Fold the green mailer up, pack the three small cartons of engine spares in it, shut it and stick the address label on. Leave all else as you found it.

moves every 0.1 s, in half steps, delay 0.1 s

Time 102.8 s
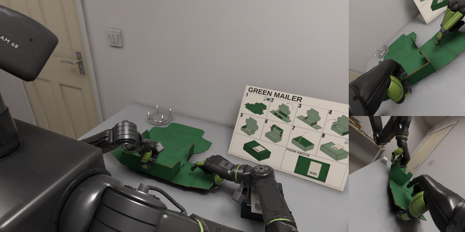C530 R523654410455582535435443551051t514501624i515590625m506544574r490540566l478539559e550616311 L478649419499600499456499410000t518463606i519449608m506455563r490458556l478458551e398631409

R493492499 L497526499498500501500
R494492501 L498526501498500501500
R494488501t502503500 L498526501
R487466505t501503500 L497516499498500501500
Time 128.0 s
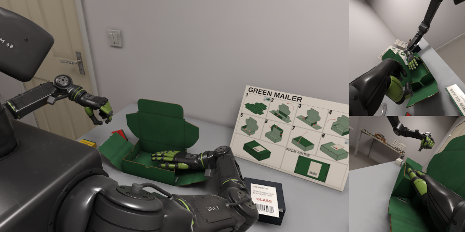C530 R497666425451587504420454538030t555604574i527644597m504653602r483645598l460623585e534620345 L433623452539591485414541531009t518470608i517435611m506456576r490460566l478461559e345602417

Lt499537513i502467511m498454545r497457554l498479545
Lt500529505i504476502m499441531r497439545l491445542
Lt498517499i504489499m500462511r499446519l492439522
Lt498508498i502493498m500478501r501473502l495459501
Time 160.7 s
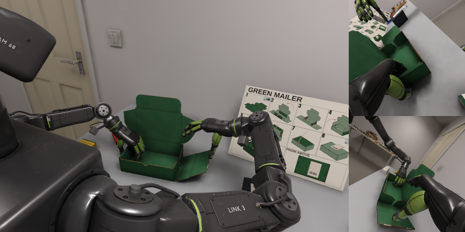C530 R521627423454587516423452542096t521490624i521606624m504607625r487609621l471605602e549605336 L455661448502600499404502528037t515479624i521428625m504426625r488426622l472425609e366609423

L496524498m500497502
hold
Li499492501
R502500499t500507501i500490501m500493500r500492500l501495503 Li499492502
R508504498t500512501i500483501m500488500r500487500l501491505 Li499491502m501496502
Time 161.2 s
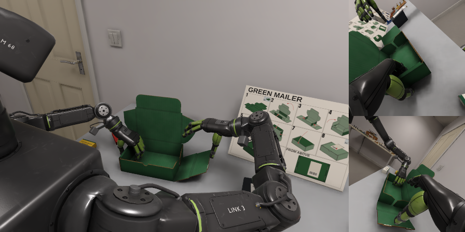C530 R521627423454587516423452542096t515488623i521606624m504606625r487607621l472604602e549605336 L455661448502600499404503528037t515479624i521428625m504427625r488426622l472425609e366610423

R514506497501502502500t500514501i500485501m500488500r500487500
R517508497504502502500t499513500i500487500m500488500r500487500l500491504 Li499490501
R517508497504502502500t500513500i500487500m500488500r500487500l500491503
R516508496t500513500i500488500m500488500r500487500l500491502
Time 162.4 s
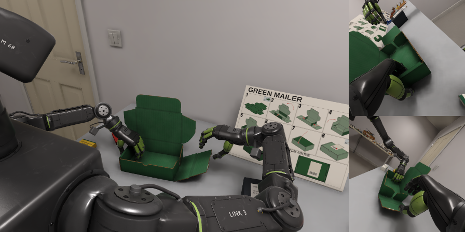C530 R530632421452585522426447541042t515517624i521574625m504575625r487575621l472577609e550606333 L455661448503600499404503528037t515479624i521427625m504426625r488426622l472425609e366610423

R519510496t500498500i500502500m500501500 Lm499497501
R527518494504502502500m500501500
R533530493506502503500 Li500492501
R530546492504502502500 L495524498
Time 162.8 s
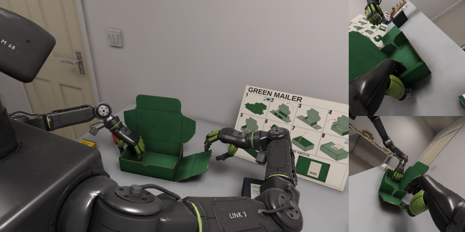C530 R535635420451583525427445541038t515521624i521573625m504574625r487575621l472577609e549607333 L455661448503600500404503528039t515479624i521424625m504427625r488426622l472425609e366610423

R524556493503502501500 Li501493502m499497502
R516554496
R508548498500500500500 Li501494501m499497502
R500544500 L494526497i500494501
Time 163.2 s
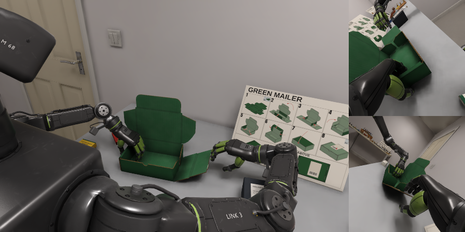C530 R540646418450582528429442540040t515519624i521574625m504574625r487575621l472577609e547610336 L455661448503600499404503528039t515479624i521425626m504427625r488426622l472425609e366610423

R492536502 Li500495501
R478516506
R465496511 Li500495501
R459472512e510502478 L494526497i500495501
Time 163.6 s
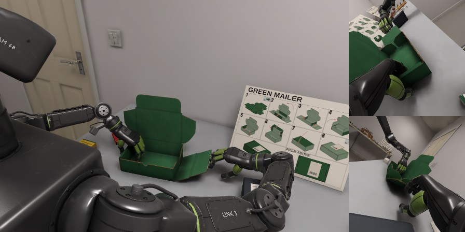C530 R538653419450582528429442540040t515519624i521574625m504574625r487575621l472577609e544613337 L455661448503600499404503528038t515479624i521425626m504427625r488426622l472425609e366610423

R450462513 Li500495501
R440462516m500502501 Li500495501
R436470518m500502501 Lm500495502
R433478520496494498500m500502502
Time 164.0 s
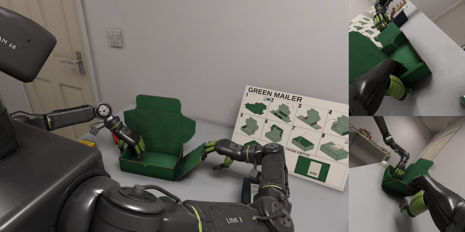C530 R529643422449581529429441540040t515519624i521574625m504574624r487575621l472577609e546613332 L455661448503600499404503528037t515479624i521426626m504428625r488426622l472425609e366610423

R431488521496488498500 Li500495501m500495502
R430496523497484499500 L492528498m500495502
R436496525499484498500t500499500i500501500r500501500l500501500e482496540 Li500496501
R441502522499484498500m500501500e480494541
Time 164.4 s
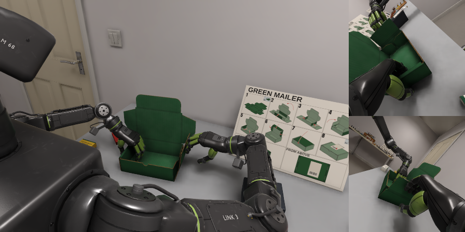C530 R516641426448581525426442535041t515519624i521574625m504575626r487575621l472577609e544614337 L455661448503600499404503528038t515479624i521426626m504427625r488426622l472425609e366610423

R449510520500484500500 Li500497501
R464514514500486500500m500501499 Lm500495501
R475518509499490498500t500498500i500504500m500503499r500502500l500502500
R479520507500492496500
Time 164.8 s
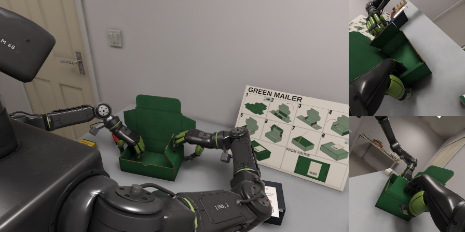C530 R505643430445582518422442526041t515518624i521574625m504575626r487576621l472578609e538613347 L455661448503600499404503528038t515479624i521426626m504427625r488426622l472425609e366610423

R479518507497494490500i500505501 Li499498500
R479516507495496482500
R481514506492500474500t500498501i500504501m500503501r500501500l500502500
R481514504492500470500i500501500m500504501
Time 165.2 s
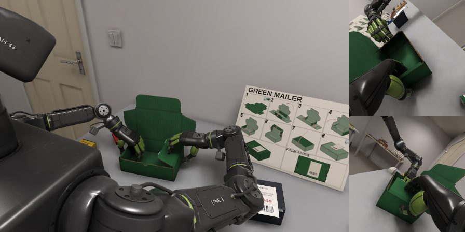C530 R502646431450586514418448524046t515517624i521579626m504576624r487578621l472579609e536612349 L455661448503600499404503528039t515479624i521426625m504426625r488426622l472425609e366610423

R484514504492500470500t500499500i500499499 Li499499501
R488514507491500473500 Lm500497502
R492514507493500476500t500501500m500500501r500497500l500496500
R495516507494500478500t501511499i500495500m500497500
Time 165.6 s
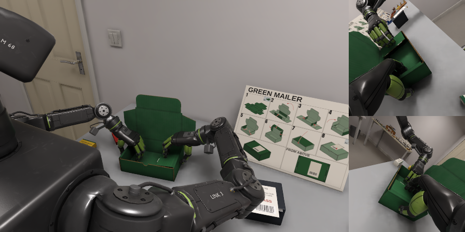C530 R499650432470595508409469526049t515515624i521579625m504580625r487579621l472581609e537609351 L455661448503600499404503528039t515479624i521425625m504426625r488426622l472425609e366610423

R497518506494500478500t502523496i500489499m500494499r500496500l500496500 Li499500501m501497502
R499516503495500482500t501515497i500493499m500496499e498484513
R498516501497500486500t500509498m500495499r500496500l500496500
R498518501498500488500i499495500
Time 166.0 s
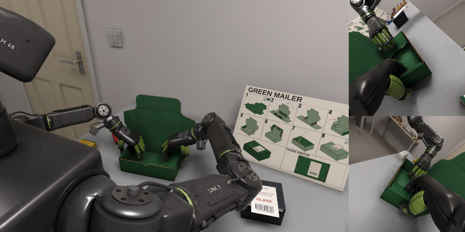C530 R500653433486599504405486528036t516525623i521574625m504577625r487575621l472577609e536605354 L455661448503600499404503528038t515479624i521426626m504426626r488426622l472425609e366610423

R497520499497500490500t500507499i499494500m500496500r500497500
R500518500496500493500t500509499i500494500m500497500r500498500l501498500
R500516500497500495500t500511498i500495499m500497500r500497500l501498500 L492528498i499499500m500497501
R502514499t500512498i500495499m500497500r500497500l500497500
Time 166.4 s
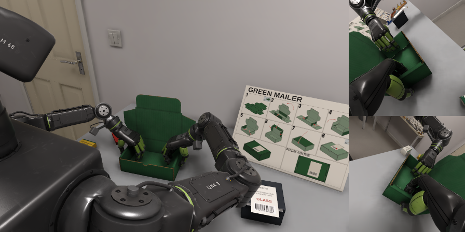C530 R500656433493600502404493528030t516526623i521570625m504573624r487571621l472573609e535605355 L455661448503600499404503528038t515479624i521427626m504426626r488426622l472425609e366610423

R502512499499500498500t500513497i500494499m500496500r500497500l500497500
R501510497498500497500t501513497i500494499m500496500l500497500
R499506498500500496500t501513497i500493499m500496500r500498500l500497500
R499506498500498496500t501514496i500492498m500496499r500497500l500497500
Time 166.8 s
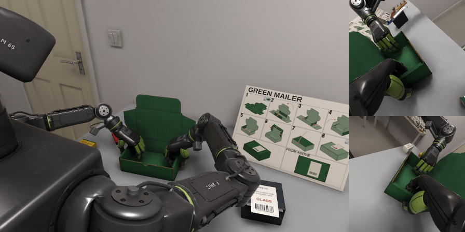C530 R501657433496600501404496528021t515532622i521566624m504568624r487568621l472570610e535605355 L456661448503600499404503528038t515479624i521427625m504427625r488426622l472425609e366610423

R500506500498498497500t501515496i500491498m500496499
R502506499498500497500t502516495i499490498m500495499r500497500l500498500
R502506499498500497500t502518494i499489497r500497499
R503506498t502519493i499488497m500494498l500498500
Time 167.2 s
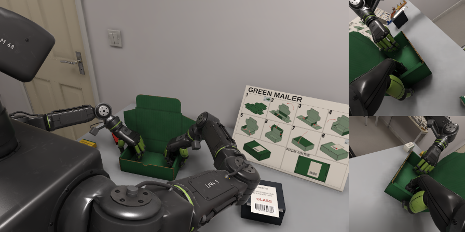C530 R501657433499600500404499528019t515533623i521566624m504567625r487566622l472567610e535604356 L455661448503600499404503528038t515479624i521426625m504426625r488426622l472425609e366610423

Rt502520493i500487497r501496499 Lm500498502
R503506498t502521493m500493498r501497499
R503504498t502522492i500486496
Rt502524491i499485496m500493498r500497499l500499500 Li500500501
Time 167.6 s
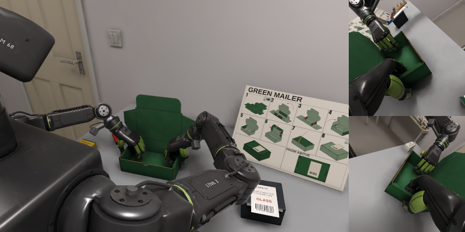C530 R502657432499600500404499528018t515533623i521565625m504566625r488565621l472565610e535604356 L455661448503600499404503528038t515479624i521427625m504426625r488426622l472425609e366610423

R503506498t502525490i499484495m500492497
hold
R505504497t503527489i500483495m501491497l500499500
Lm499497501
Rt503528488i500482494m501490497r500496499
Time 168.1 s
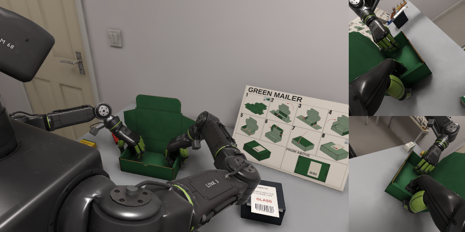C530 R502657432499600500404499527017t515534623i521565625m504566625r487565621l472564610e535604356 L455661448503600499404503528038t515479624i521427626m504427626r488426622l472425609e366610423

Rt503529487i499481493m500490496
hold
Rt504531486i499480493m500489496 Lm499498501
Rt504532485r501495499
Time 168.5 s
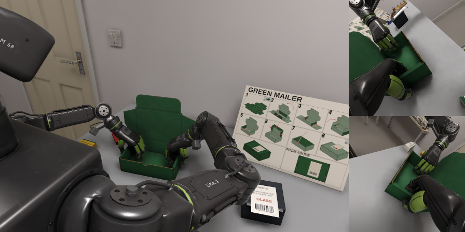C530 R502657432499600500404499527016t515534623i521565625m504566625r487565621l472563610e535604356 L455661448503600499404503528038t515479624i521427626m504426625r488426622l472425609e366610423

R503504498
R503502498t504533483i499479492m501489495 Lm500498501
Rt504534483i499479492m501488495r500496499l500498500 Li500499500
R499500498
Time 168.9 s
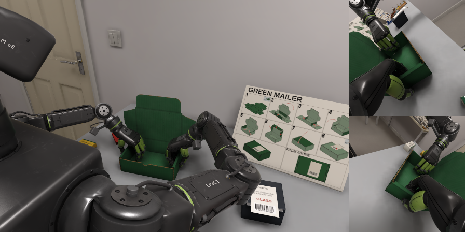C530 R503657432500600500404500528008t515538622i521561624m504561623r488562621l472563610e536604356 L456661448503600499404503528037t515479624i521427626m504427625r488426622l472425609e366610423

Rt504528486m500493499r500497499l501497500
R496496500500500500500
hold
Rt504530484i498482493m500491496l500498500 Li499498501
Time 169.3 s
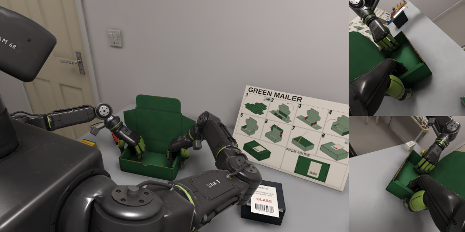C530 R503657432500600500404500528004t516540622i522559623m504559624r488560620l473560610e536604355 L456661448503600499404503528037t515479624i521428625m504427625r488426622l472425609e366610423

R496500500t503524489i498486495m500493497r500499500 Lm500497502
R497504499t502519492i498489497m500495498 Li499498501
R497508499t501515494i499491497
R499510498t501513496i500492498m500497499 Li500498501m500497502
R500512500t501511496i500493498
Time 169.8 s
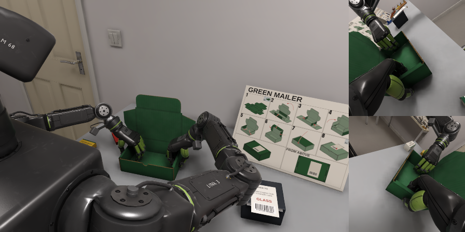C530 R503658432500600500404500528004t515539622i520558624m504559623r488560620l472559610e536604356 L455661448503600500404503528038t515479624i521427625m504427625r488426622l472425609e366610423

Rt501510497i500494498m500498499r500500501 Li500498501
Rt501509497i500495498
hold
Rt500508498i500496499r500499500 Lm501497501
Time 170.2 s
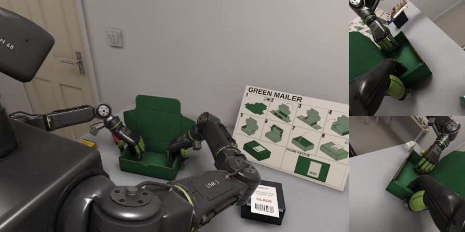C530 R503658432500600500404500528005t515539623i521558624m504559623r488560621l472559610e535604356 L455661448503600500404503528038t515479624i521427626m504426625r488426622l472425609e366610423

R499510498
hold
R499508494500504500500 L492526498500504509500
R497506490500506500500r500499500 L493524499502508508500m500498501
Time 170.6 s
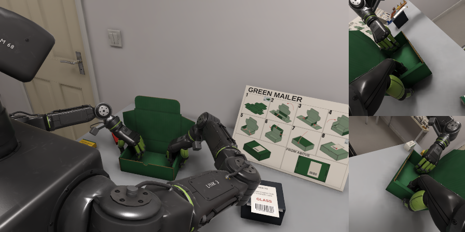C530 R503658432500600500404500528006t515538623i521558624m504559623r488559621l472559610e536604355 L455661448503600499404503528038t515479624i521427626m504426625r488426622l472425609e366610423

R495504487498508501500l500499500 L493522499501510506500
R494504485498508501500t503509498m500497500r500498499l500498499 L493520499501508506500i499498500
R493504483498508501500 L494518501502508508500
R494502485498508501500t504509497 L495516503502508508500i499499500
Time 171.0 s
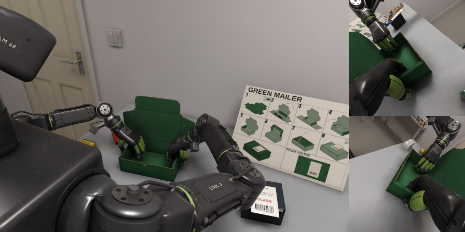C530 R502658431500600500406500534006t513538624i521558624m504559624r488559621l472559609e538605352 L455661448503600499406503534039t515479624i521426625m504426625r488426622l472425609e368609423

R496502484498508501500 L495514503501508506500
R497502486499508503500r500499500l501499500 L495512503500508504500m500499501
R497502490t503510497m500496498
R499502494500502500500 Li499501500
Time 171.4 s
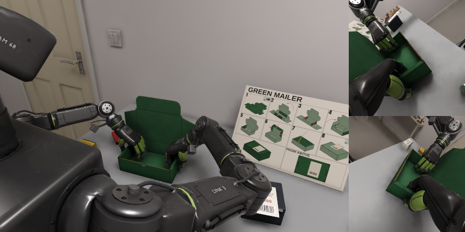C530 R501658428500600500408500538006t514538623i521558624m504558624r488559621l472559609e540606349 L455661449502600499408502540039t515479624i521425625m505425625r488426622l472425609e370609424

Rt504510497 Lm499500501
hold
R499498498500500500500 L496512500i500502500m499501501
hold
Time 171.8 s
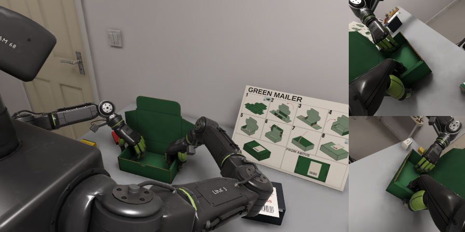C530 R501658428500600500408500539006t514538624i521558624m504558624r487559622l472559609e540606349 L455661449502600499409502540039t515479624i520425625m504425625r488426622l472425609e370609424

hold
Li500502500
R499498498500500500500
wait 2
Lm499500501
Rm501496498r500498499l499499500 Li500502500
Rt502505499i500498500m500498499r500499500 Lm499500501
Rt500499500i500501500m500501500r500501500l500501500 Lm500500502
Rt500498500i500502500m499502500r500503500l501503500 Li500503500
Rt500496500i500505500m500504500r500505500l500503500
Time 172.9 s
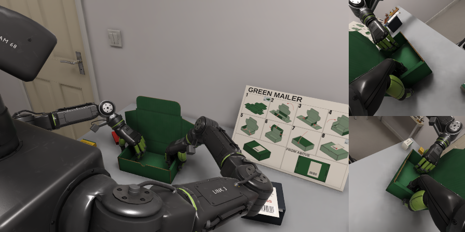C530 R501658428500600500408500539007t514537624i521558625m504559624r487559622l472559610e540606349 L456661449502600499409502540038t515479624i521426625m504427625r488426622l472425609e370609424

Rt501489500i500510500m500510500r500510500l500510500 Lm500499501
Rt501489500m500511501l500508500
Rm500506501l501508500 Li500499500
Rl500505500
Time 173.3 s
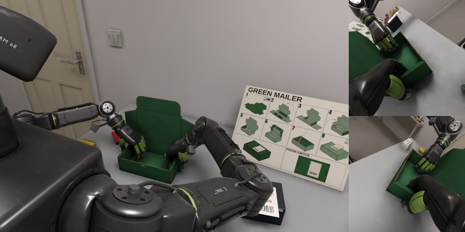C530 R501658428500600500408500539027t515527624i521568625m503569624r487569622l472568610e540606349 L456661449502600499408502540036t515479624i521429625m504427625r488426622l472425609e370609424

Ri500500501 Lm499499501
Rt500499501 Lm499499501
L495492498i500499500
L495460498
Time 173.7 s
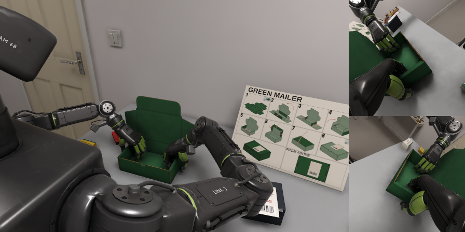C530 R501658428500600500408500539030t515524624i521569626m504569625r487570622l472572610e540606349 L455661449502600499408502540037t515479624i521428625m504426626r488426622l472425609e370609424

R499486498 L500428500i500499500
R502466495500502500500 L501412497m501501499
R502446495 L496418493501494502500
R500430496 L490434490501484502500t500501500i500499500m501500499r500499500l500499500
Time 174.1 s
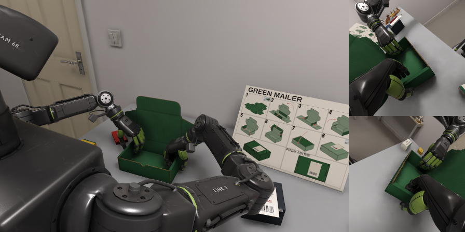C530 R501655428500600500408500539030t515524625i521569626m504569625r487570622l472572610e541604349 L455649449500600499408500540038t515479624i521427625m503426626r488426622l472425609e369604426

R502422492500502500500 L474456487500470504500t500512500i500488500m500488500r500488500l501490501
R507420484498508501500 L460478482498454505500l501491501
R523430459498522501500 L450494478498442505500e425482478
R542440428500540500500e561470413 L445498476500436504500l500496499
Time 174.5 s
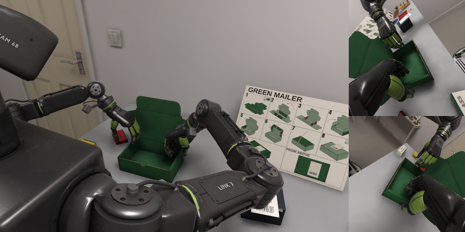C530 R502639427500600500409500542030t515524625i521569626m504569625r487570622l472572610e545598348 L450639447497600499402498519054t515488624i521418626m504418626r488417622l473416610e359600425

R553446408500550500500 L445496472501436506500
R554448400500552500500 L446496471499436507500
R541462426500540500500 L444496474498434505500
R516484468498518501500 L443496477498434505500
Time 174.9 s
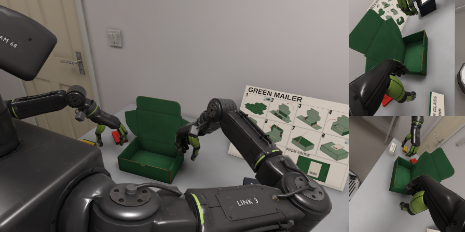C530 R513626406501600501432500573030t515524625i521569626m504569625r487570622l472572610e559590320 L436639441494600497406493466061t515491624i521415625m504415626r488414622l473412609e340594417

L444498479498434505500
L443498480498434505500
L442496475498434505500
L443496473499436507500
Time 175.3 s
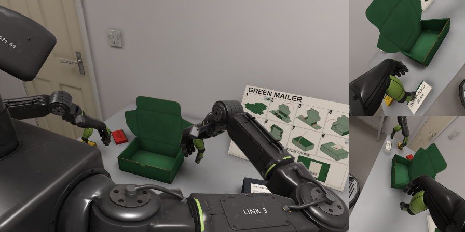C530 R514625405500600499435500576030t515524625i521569626m504569625r487570622l472572610e559590320 L423638436493599492434490425061t515491624i521415625m504415626r488414622l473412609e333592412

L460496479498452505500
R501498497 L482498489499478503500
hold
hold
